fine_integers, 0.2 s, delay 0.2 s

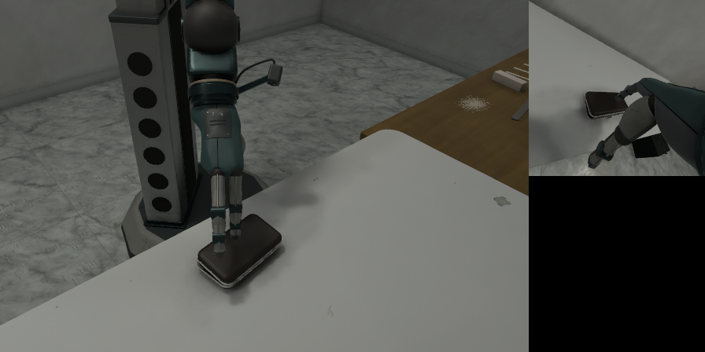R 202 -669 52, 5 -4 -100, 13 -99 5, 96, tips 16 -22 119, 21 95 126, 4 144 109. Camera 275 -1113 451, -5 79 -61, 100 8 3
20244,-66879,5161,30887,2055,702,9600,1634,-2239,11907,2134,9455,12574,427,14386,10913

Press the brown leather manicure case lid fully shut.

19524,-66147,3966,30827,2742,121,9600,1655,-2503,11776,2129,9468,12574,426,14673,10751
